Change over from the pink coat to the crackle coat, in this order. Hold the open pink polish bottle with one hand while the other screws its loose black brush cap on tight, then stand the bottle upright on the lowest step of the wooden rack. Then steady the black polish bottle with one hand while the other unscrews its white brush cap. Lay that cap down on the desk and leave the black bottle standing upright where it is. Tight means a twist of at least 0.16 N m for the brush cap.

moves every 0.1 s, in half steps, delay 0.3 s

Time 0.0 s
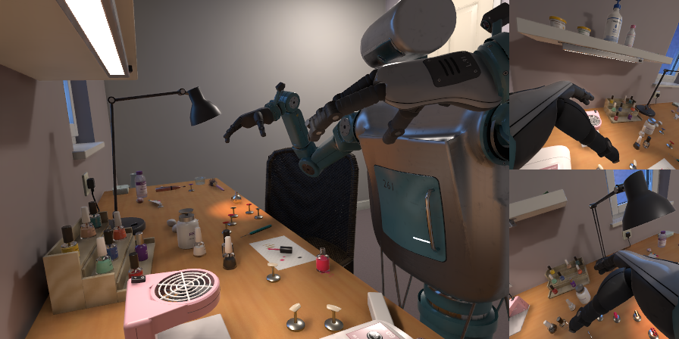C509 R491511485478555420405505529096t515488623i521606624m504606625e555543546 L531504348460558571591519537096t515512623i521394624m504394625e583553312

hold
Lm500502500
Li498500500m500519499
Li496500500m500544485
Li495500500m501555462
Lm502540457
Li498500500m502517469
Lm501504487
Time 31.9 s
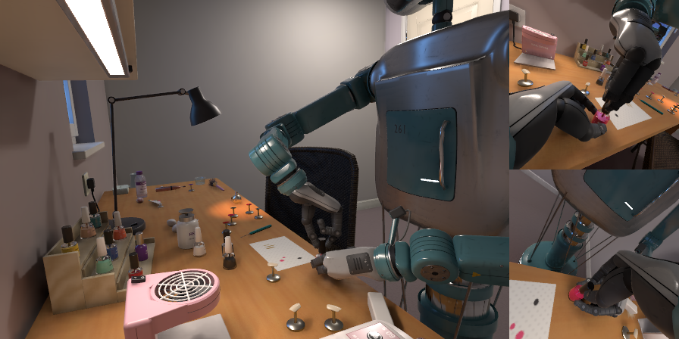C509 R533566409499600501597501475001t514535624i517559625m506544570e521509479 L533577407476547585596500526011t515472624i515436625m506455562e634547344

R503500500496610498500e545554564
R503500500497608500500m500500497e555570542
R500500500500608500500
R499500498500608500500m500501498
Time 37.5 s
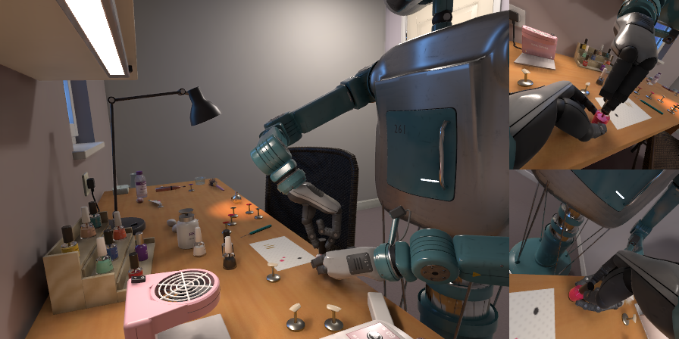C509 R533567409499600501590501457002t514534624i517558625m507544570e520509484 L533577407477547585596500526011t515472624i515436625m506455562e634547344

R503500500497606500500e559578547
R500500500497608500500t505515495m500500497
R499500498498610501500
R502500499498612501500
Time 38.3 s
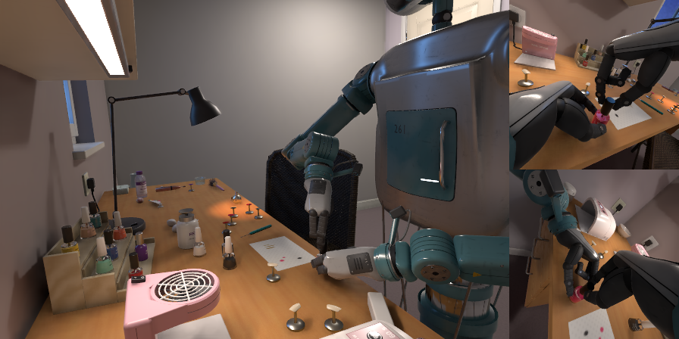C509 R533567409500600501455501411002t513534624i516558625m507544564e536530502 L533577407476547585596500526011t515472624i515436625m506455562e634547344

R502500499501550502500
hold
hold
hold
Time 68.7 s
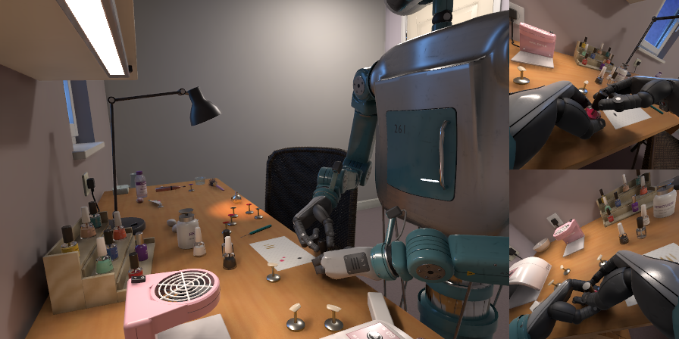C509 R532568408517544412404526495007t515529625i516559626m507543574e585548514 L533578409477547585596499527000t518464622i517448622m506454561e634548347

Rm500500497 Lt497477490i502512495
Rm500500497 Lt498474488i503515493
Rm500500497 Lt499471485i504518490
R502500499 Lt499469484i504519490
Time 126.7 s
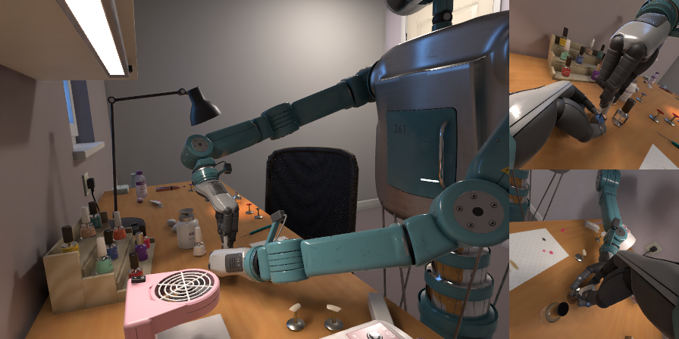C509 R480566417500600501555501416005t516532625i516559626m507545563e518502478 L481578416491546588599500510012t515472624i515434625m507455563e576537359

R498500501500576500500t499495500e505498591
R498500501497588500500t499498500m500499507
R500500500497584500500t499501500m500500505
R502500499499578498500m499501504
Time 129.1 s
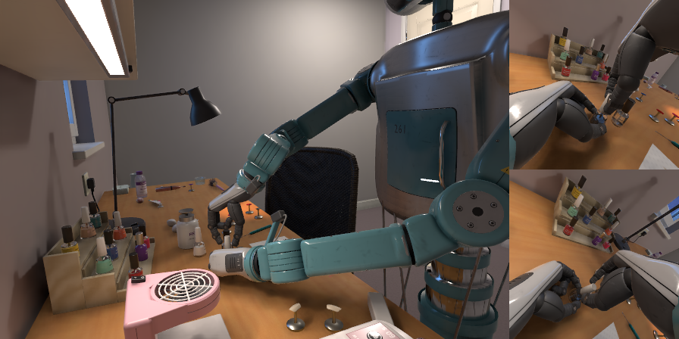C509 R480566418500600500408500540013t515527624i516567625m506544574e524515478 L481578416491546588600500510012t515472624i515435625m507455563e576537359

R500500500500494500500t500505500i500495500
R500500500500488500500t500505500i500495500
R500500500500480500500t500500499i500495500
R500500500500460500500t500504498i500495498
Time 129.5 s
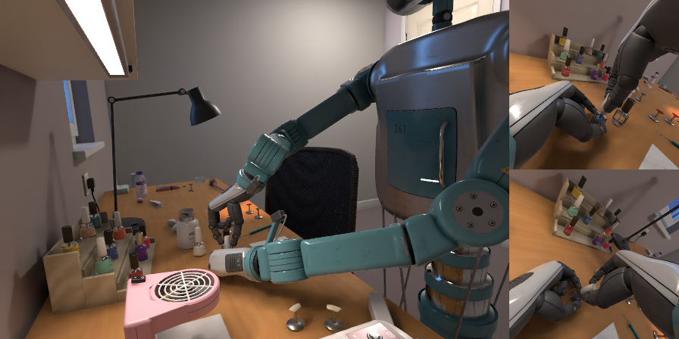C509 R480566418500600500408500539006t515532625i516563625m506544574e524515478 L481578416491546588600500510012t515472624i515435625m507455563e576537359

R500500500500436500500t501511496i502489496m500500497
R500500500500414500500t501518494i503484493e491478576
R499500498500400500500t501518494i503483494m500500497
R499500498500394500500m500500497
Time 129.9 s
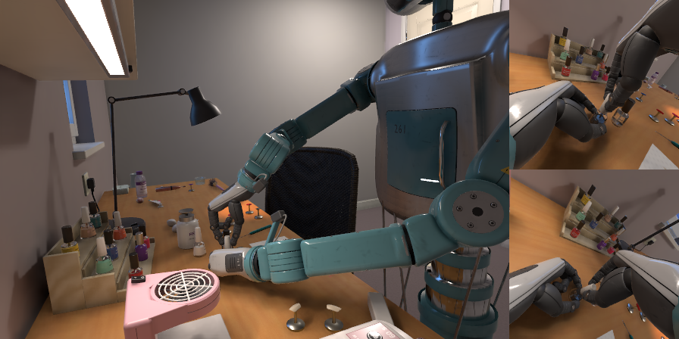C509 R480566418500600500403500523003t515533624i515560626m506544574e523514483 L481578416491546588600500510012t515472624i515435625m507455563e576537359

R500500500499396498500i503484494m500500497e494462558
R500500500499406498500m500500497
R500500500499416498500m500500497e486456517
R499500498500422500500
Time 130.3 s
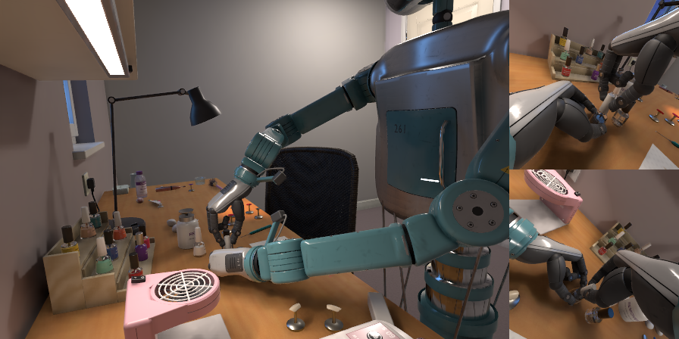C509 R480566417500600501411500455001t516535624i516559625m506544571e521509499 L481578416491546588599500510012t515472624i515435625m507455563e576537360

R499500498500426500500m500500497
R499498498500426500500
R499500498500422500500m500500497
R499500498500416500500
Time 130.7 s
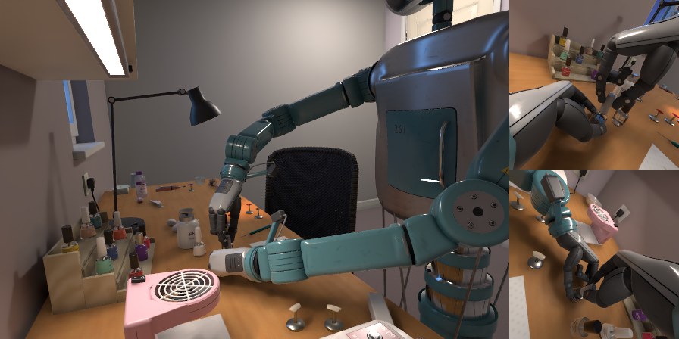C509 R481566418500600501455501411001t515535624i517559625m506544567e519501503 L481578416491546588599500510012t515472624i515435625m507455563e576537359

R502500499500410500500
R503500497499416498500m500501499
R503500497499432498500
R502500499500460500500
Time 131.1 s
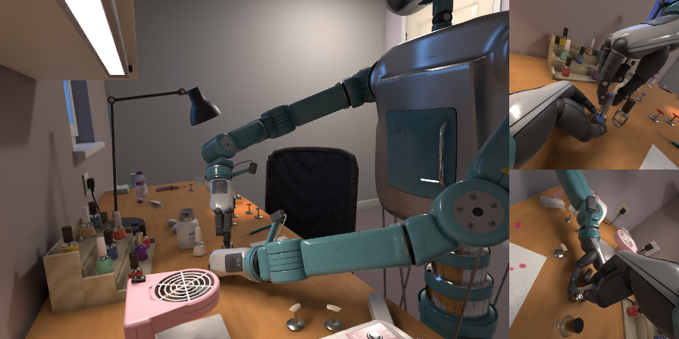C509 R480566418499600501510501401001t516535624i517559625m506544564e518502495 L480578416491546588599500510012t515472624i515435625m507455563e576537359

R502500499
hold
hold
Rt501509497i501492497
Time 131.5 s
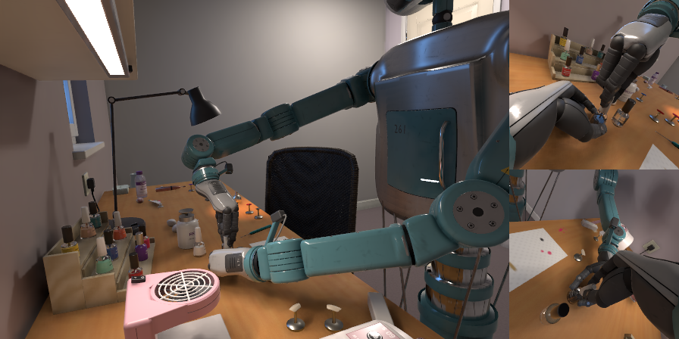C509 R480566417500600500554500416002t516535624i517559625m506545563e518502479 L480578416491546588599500510012t515472624i515435625m507455563e576537359

Rt501500500i500499500
R500500500500504500500t500499500i500501500
R500500500500508500500t500499500i500502500
R500502500500522500500t500499500i500502500
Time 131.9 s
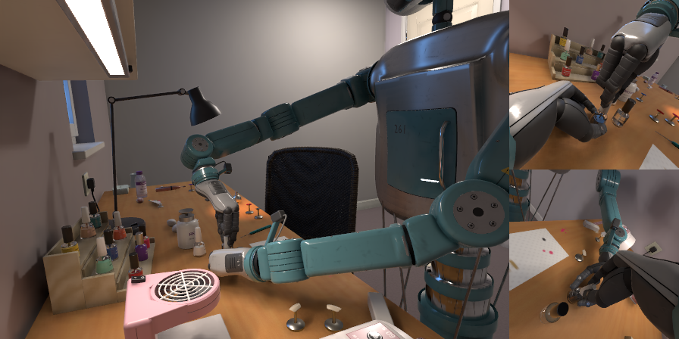C509 R481566417499600500555500417002t516535624i517559625m506545563e518502478 L481578416491546588599500510012t515472624i515435625m507455563e576537359

R500500500500538500500t500498500i500503500e499502557
R498500501500564500500t499496500i499505500m500498503
R498500501500584500500t499495500m500499503
R501500502499586498500t499497500i499503500m500498508
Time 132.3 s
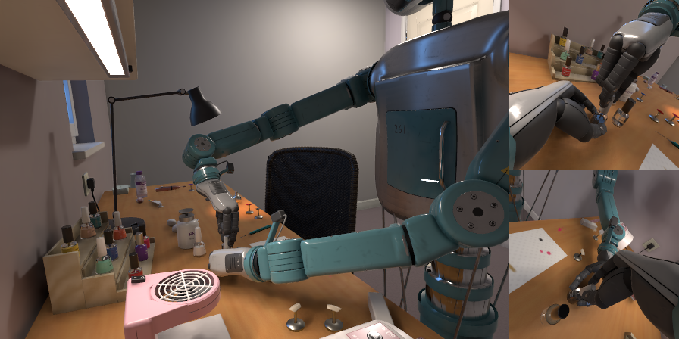C509 R481566417499600500549501413006t516531624i517561625m506545563e518503482 L481578416491546588599500510012t515472624i515435625m507455563e576537359

R503500500497580500500m500500508
R502500499497576500500e506492537
R502500499499576498500m500500502e511512522
R500502500499578498500m500500502
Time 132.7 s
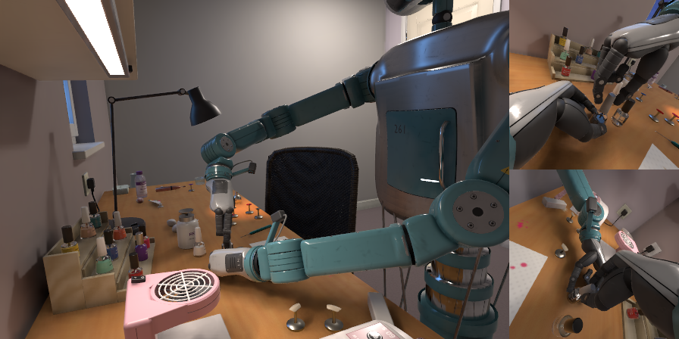C509 R480566418499600501497501400012t515527625i516566625m506543567e518502498 L481578416491546588600500510012t515472624i515435625m507455563e576537359

R497500500499584498500
R497500500500592500500t500501500
R497500500498598501500
R497500500498600501500
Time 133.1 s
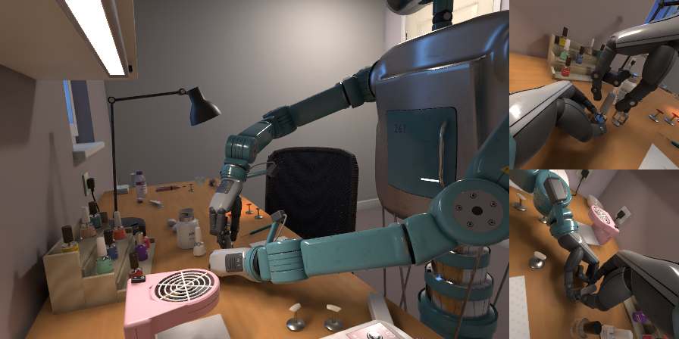C509 R481566417500600501444501417013t515527625i516566625m507543573e520503504 L481578416491546588600500510012t515472624i515435625m507455563e576537360

R498500501500600500500e501526428
R498500501503598500500
R498500501503586500500
R501502502502570499500
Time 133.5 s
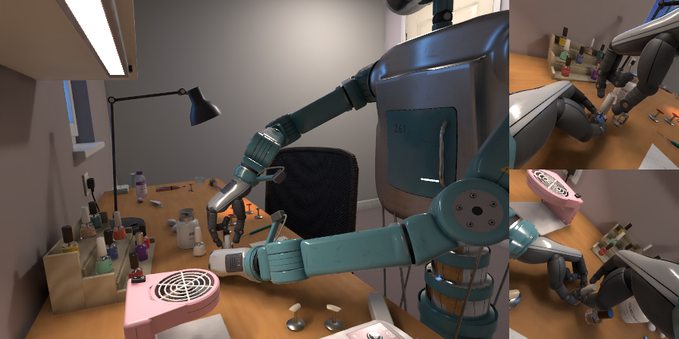C509 R480566417500600499404500471012t515527624i516566625m507543574e522511496 L481578416491546588600500510012t515472624i515435625m507455563e576537360

R501502502500544500500
hold
hold
Rt500502500i500498500
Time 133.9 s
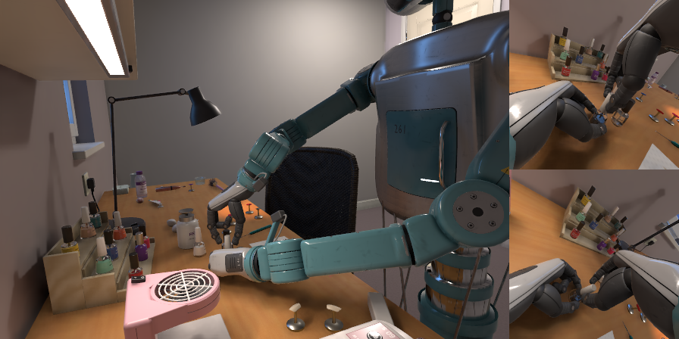C509 R480565418500600500406500533012t515527624i516566625m507543574e523515481 L481578416491546588600500510012t515472624i515435625m507455563e576537359

R500502497t500505500i500495500
R500502497502496499500t500505500
R502502499502492499500t500505500i500495500
R500500500500474500500t500505500i500495500e492492525
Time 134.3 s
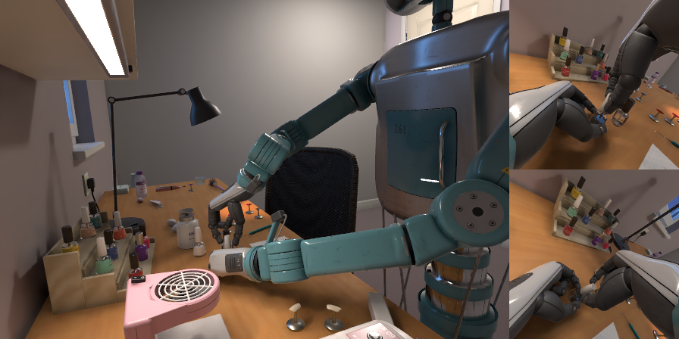C509 R480566418499600500408500540011t515528624i516566626m507543574e524515479 L481578416491546588600500510012t515472624i515435625m507455563e576537359

R500500500500452500500t500505500i500499500
R500500500500430500500t500501499i500497499
R500500500500414500500t500507497i501491497m500500499e494480576
R500500500500406500500t501513495i503484494m500500497
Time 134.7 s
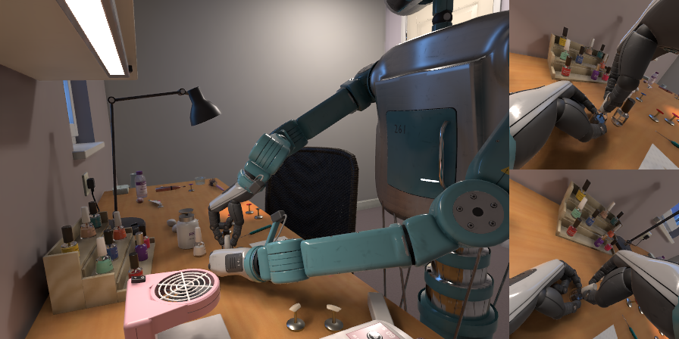C509 R481566417500600500405499532003t515534625i515561626m507543574e523514481 L481578416491546588600500510012t515472624i515435625m507455563e576537359

R500498500500402500500t500518494i503481493
R500498500499402498500m500500497e493464556
R499498498499404498500m500500497
R499498498499412498500m500500497e487456519
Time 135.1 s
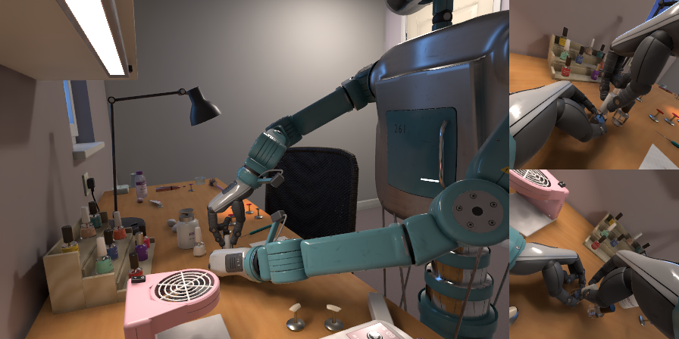C509 R481566417500600501404500474001t516535624i516559625m507543573e522511495 L481578416491546588600500510012t515472624i515435625m507455563e576537360

R497498500497422500500m500500497
R497498500498426501500
R497498500500428500500m500500497
R497498497500428500500
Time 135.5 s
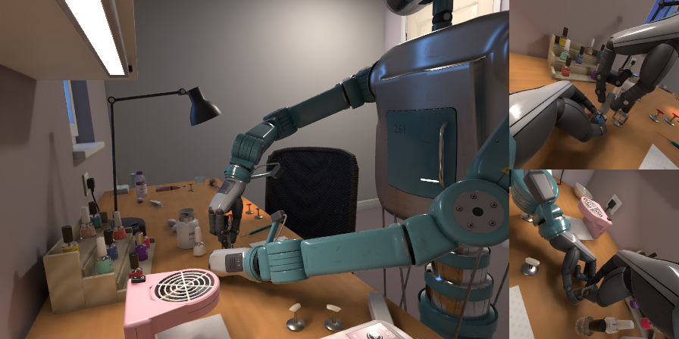C509 R481566417500600501443501418001t516535624i516558625m507544569e520503503 L481578416491546588599500510012t515472624i515435625m507455563e576537359

R499500498500420500500m500500497
R500500497500410500500
R500500497500416500500m500501498
R503500497500430500500
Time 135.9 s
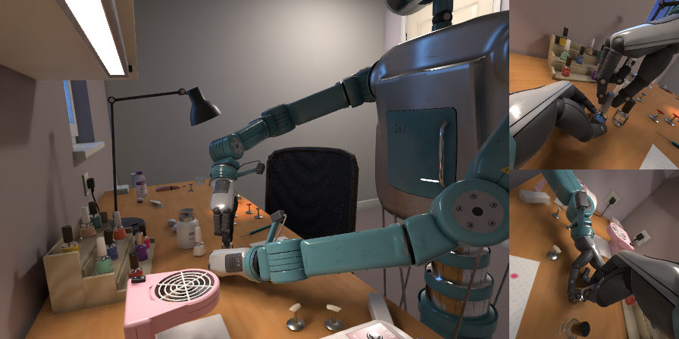C509 R481566417500600501492501400001t516535624i516558625m507544566e518501499 L480578416491546588599500510012t516472624i515435625m507455563e576537359

R504500499500454500500
R503500497502480499500
hold
R502500499502498499500
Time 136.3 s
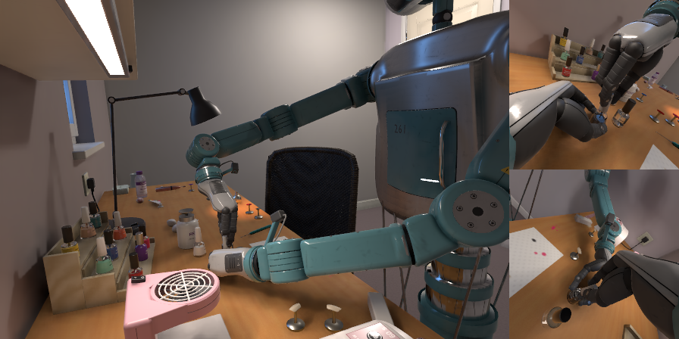C509 R481565417499600500548500412001t516535624i516558625m507545564e518503483 L480578416491546588599500510012t516472624i515435625m507455563e576537359

hold
hold
Rt500516494i503485494m500500499
R502502499500502500500t500507498i501493498
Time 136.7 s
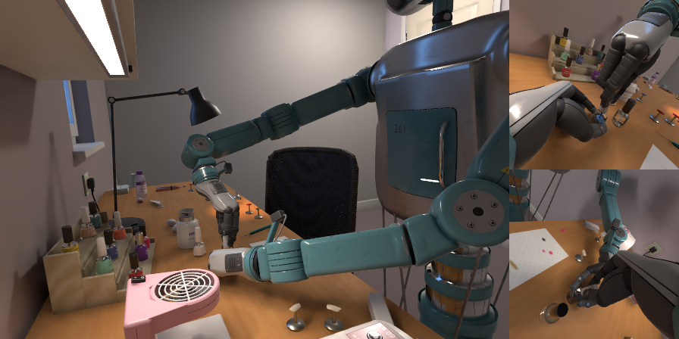C509 R481565417499600500556500417001t516535624i516558625m507545564e518502478 L480578416491546588599500510012t516472624i515435625m507455563e576537359

R500502500500504500500t500499500i500501500m500500501
R500500500500508500500t500499500m500500501
R500500500500522500500t500499500i500502500
R500502500500540500500t500499500i500502500e499500557
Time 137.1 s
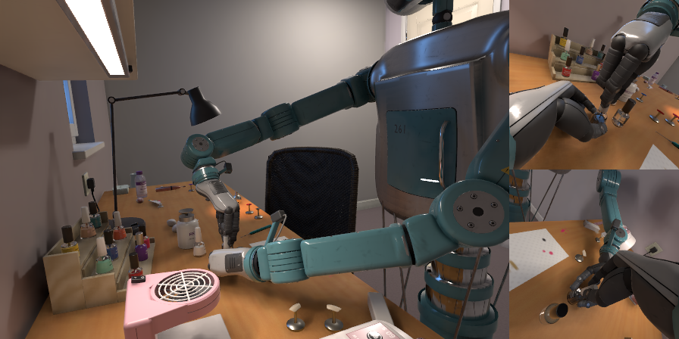C509 R481565417499600500555501417001t516535624i516558625m507545563e518502478 L480578416491546588599500510012t516472624i515435625m507455563e576537359

R498502501500564500500t499497500i499504500
R498500501499584498500t499495500i499505500m500500502
R500500500499586498500t499495499m500497505
R502500499497580500500i500503500m500499504
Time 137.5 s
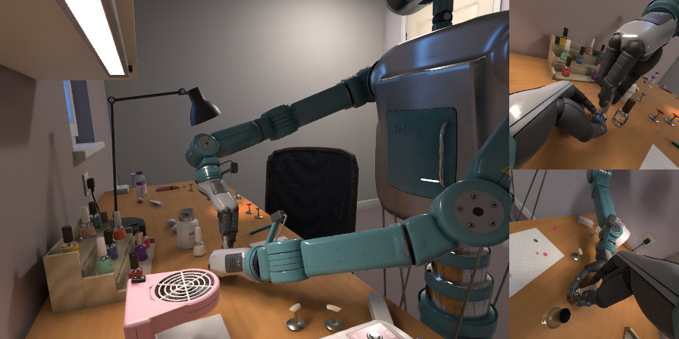C509 R481565417499600501541501409006t517532625i516561625m507545564e518502485 L481578416491546588599500510012t516472624i515435625m507455563e576537359

R502500499497576500500t499499500
R501500502499572498500m499500502
R500500500499570498500m499500502
R499500498499578498500m500500502
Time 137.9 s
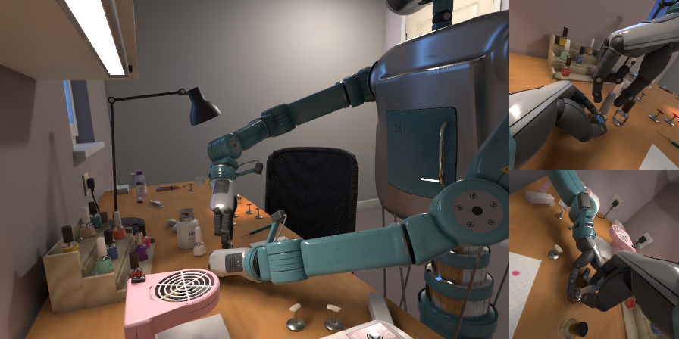C509 R481566417499600501483501402012t516527624i515566625m507543568e518500500 L481578416491546588600500510012t515472624i515435625m507455563e576537360

R497500500500590500500m500500502
R497500500500598500500m500500502
R497500500498600501500m500500502
R498500501498600501500m500500502
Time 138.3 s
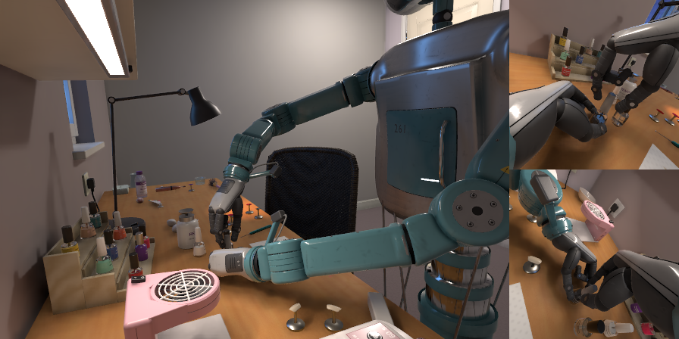C509 R481566417500600501435501424013t515527624i515567625m506543570e519501503 L481578416491546588600500510012t515472624i515435625m507455563e576537360

R498500501500600500500m500500502e505526420
R498502501502590499500m500501502
R501502502503574500500
R501502502503548500500
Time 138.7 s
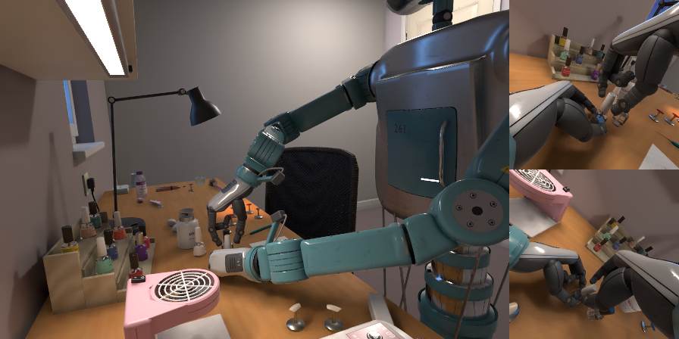C509 R481565417500600499401500486013t515527624i515567625m506543572e521509493 L481578416491546588600500510012t515472624i515435625m507455563e576537360

hold
R500502500500504500500
hold
Rt500501500
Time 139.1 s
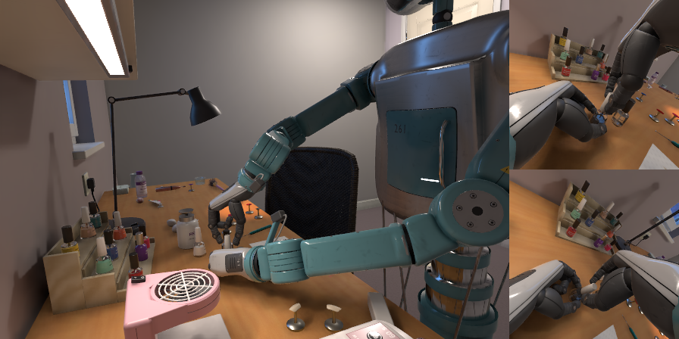C509 R481565417499600500408499538013t515527624i515567625m506544574e522512479 L481578416491546588600500510012t515472624i515435625m507455563e576537360

Rt500505500i500495500
Rt500505500
R498500501502498499500t500505500i500495500
R498500501502496499500t500505500i500495500
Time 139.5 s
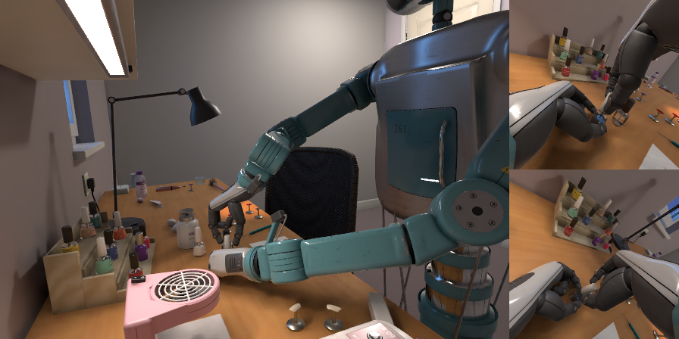C509 R481565417499600500408499540013t515527624i515567625m506544574e522512478 L481578416491546588600500510012t515472624i515435625m507455563e576537360

R498500501500490500500t500505500i501494500 Lt500477492
R500500500500482500500t500501500i500498500
R500500500500464500500t500507497i501492497m500500499e492488536
R500500500500442500500t501514495i502486494m500500497
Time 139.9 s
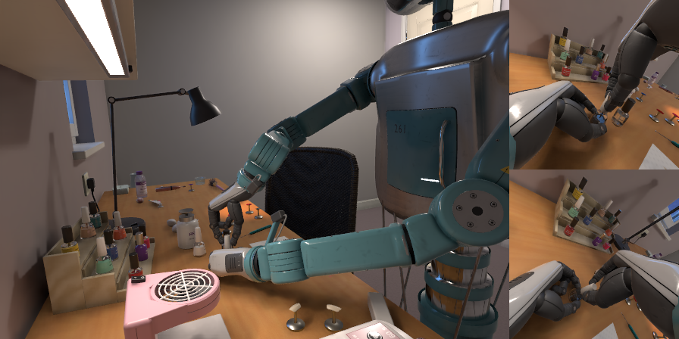C509 R480565418500600501408499538005t515533625i515561626m506544574e522512479 L481578416491546588600500510012t515472624i515435625m507455563e576537360

R500498500500422500500t501518493i503482492
R500498500499406498500i503483493m500500497
R499498498499398498500m500500497e496468575
R499498498500394500500i503483494m500500497
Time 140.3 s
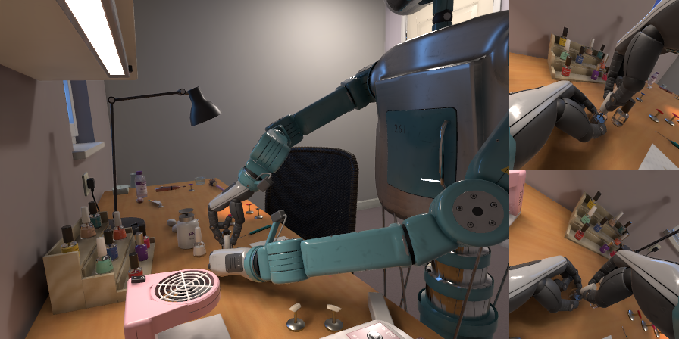C509 R480566418499600501401499513002t516534624i516559625m506544573e521510486 L481578416491546588600500510012t515472624i515435625m507455563e576537360

R500498497500402500500m500500497
R500498500497416500500e490456522
R500498500497424500500m500500497
R497498500500428500500t501513496i503486495m500500497
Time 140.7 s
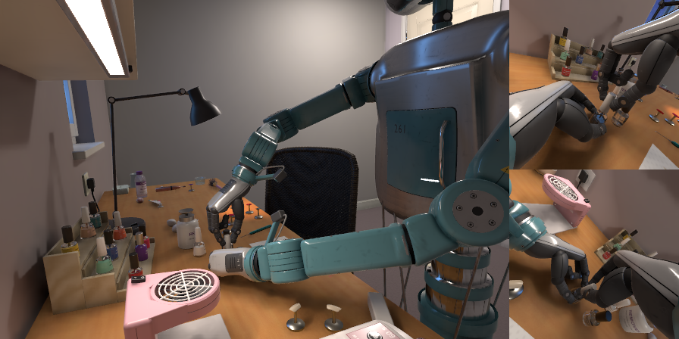C509 R481566418500600501417501444001t516535624i516559625m507544569e520505501 L481578416491546588599500510012t515472624i515435625m507455563e576537360

R499498498500430500500i502486495m500500497
R499498498500428500500t500515495i502484494m500500497
R499498498500422500500t500517494i502483493
R500498497500414500500i503483493m500501498
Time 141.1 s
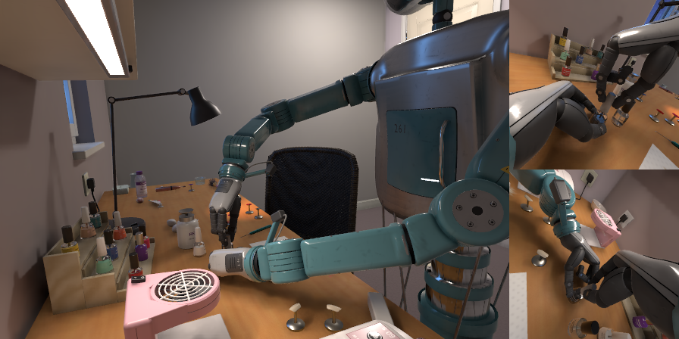C509 R481566418499600501462501408002t516535624i516559625m507544566e518497503 L481578416491546588599500510012t515472624i515435625m507455563e576537360

R503498497500412500500
R503498497500422500500
R502498499500442500500
R502498499500470500500
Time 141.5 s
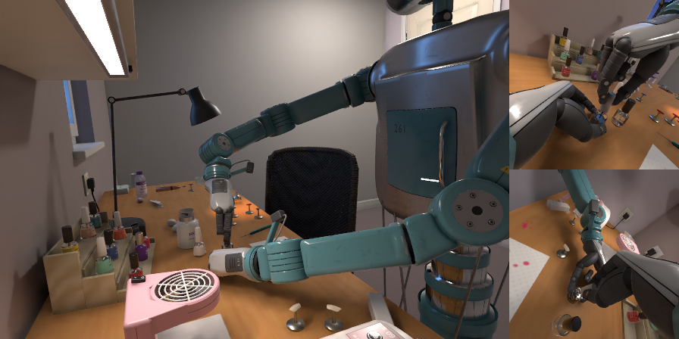C509 R480565418499600501517501401002t516535624i516559625m507545563e518501493 L480578416491546588599500510012t515472624i515435625m507455563e576537360

hold
hold
hold
Rt500510497i502490497
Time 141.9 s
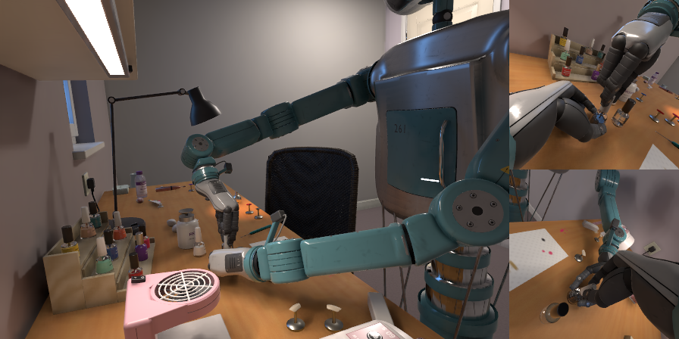C509 R481565417500600499555500417002t516535624i516559625m507545562e518501478 L480578416491546588599500510012t515472624i515435625m507455563e576537360

R500498500500502500500t500501500i500499500
R500498500500504500500t500499500i500501500
R500500500500508500500t500499500i500501500
R500500500500522500500t500499499i500502499
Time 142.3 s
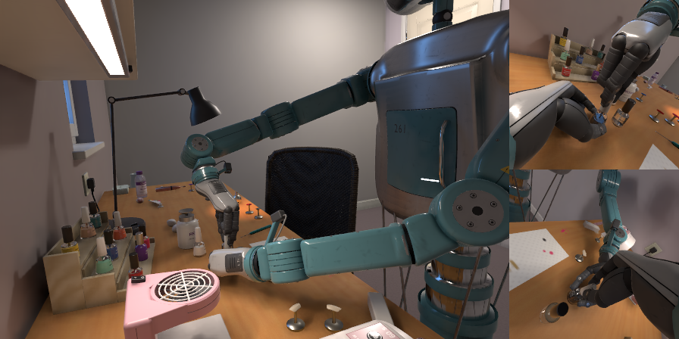C509 R481565417499600500556500417002t516534624i516559625m507545562e518501478 L481578416491546588599500510012t514472624i515435625m507455563e576537360

R500500500500538500500t500498500i500503500
R498500501500558500500t499496500i499505500m500500502
R498500501500572497500t499496500m500498507e504496578 Lt502477492
R498500501498578491500m500499505
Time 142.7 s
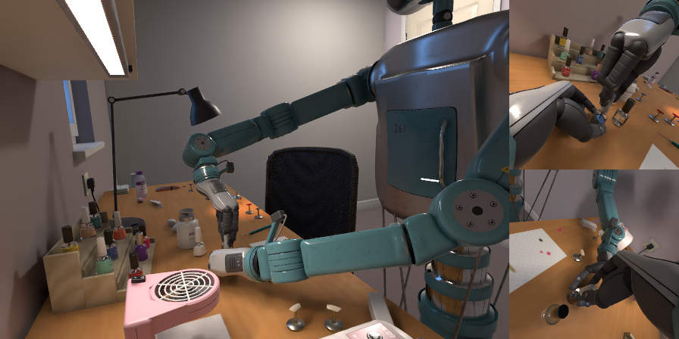C509 R481565417499600500549500413006t517531624i516561625m507545562e517501482 L481578416491546588599500510012t514472624i515435625m507455563e576537360

R497500500497578484500t499499500i500501500m500499506
R496500501495576475500i500501500m499501504
R495502504490576469500e504490529
R495502507484574466500m500500502
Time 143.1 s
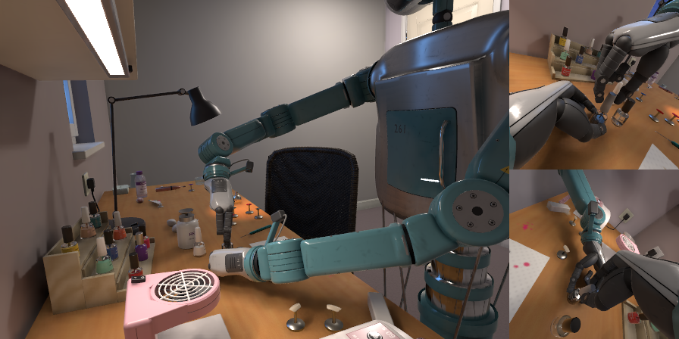C509 R480565417501600500502500400012t516527624i515566625m507544568e518501497 L481578416491546588600500510012t515472624i515435625m507455563e576537360

R497502508481574469500m500500502
R497504508477574473500m500500502
R499504508472574477500m500500502
R504504507469574479500e536552545
